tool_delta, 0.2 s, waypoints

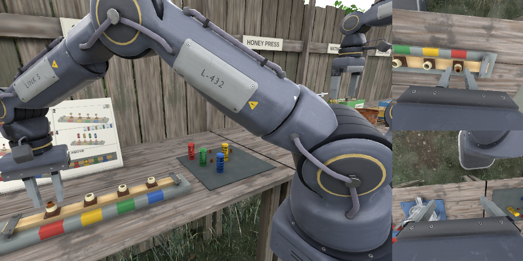R 527 74 673, 0 100 0, -89 0 -46, 110. L -354 267 370, 1 100 0, -89 0 -46, 32. Base. Camera 339, -1 28 96, 100 3 0

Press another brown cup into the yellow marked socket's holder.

R500500500500500500500 L498486473500500501500 B500500500
